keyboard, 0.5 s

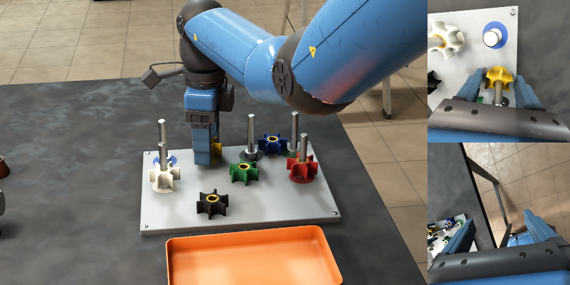R 355 400 902, -18 94 29, 98 20 -5, 94. L -26 536 875, 0 100 0, 18 0 98, 62. Camera 571, -1 52 86, 100 3 0

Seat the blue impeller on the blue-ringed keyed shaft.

L> d41 r65 w8 q3
